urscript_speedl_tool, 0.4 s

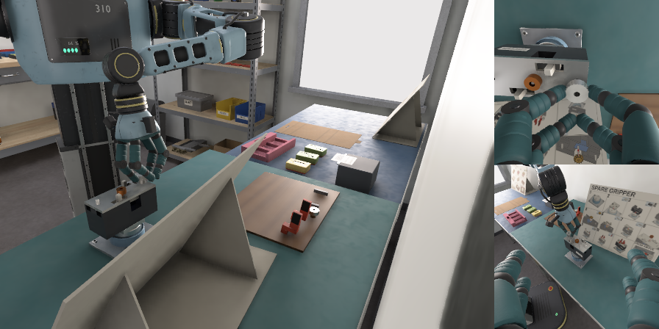R -512 108 508, 85 48 21, 21 6 -98, 112, tips 19 -66 131, 19 66 131, -19 66 131, -19 -66 131. L -198 318 614, 16 98 -12, 51 3 86, 19, tips 19 18 131, 19 -18 131, -19 -7 128, -19 7 128. Base. Camera 460, 2 42 91, 100 -4 0

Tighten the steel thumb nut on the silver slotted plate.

speedl(in_tool([0.000, 0.000, 0.000, 0.00, 0.00, 0.00]), a=5) # right
rq_move(0) # right
set_thumb([0.000, 0.000, 0.000]) # right
set_index([0.000, 0.000, 0.000]) # right
set_middle([0.000, 0.000, 0.000]) # right
set_ring([0.000, 0.000, 0.000]) # right
speedl(in_tool([0.001, -0.001, -0.001, 0.01, 0.00, 0.07]), a=5) # left
rq_move(244) # left
set_thumb([0.000, 0.000, 0.000]) # left
set_index([0.000, 0.000, 0.000]) # left
set_middle([0.000, 0.000, 0.000]) # left
set_ring([0.000, 0.000, 0.000]) # left
set_base([0.000, 0.000, 0.000])
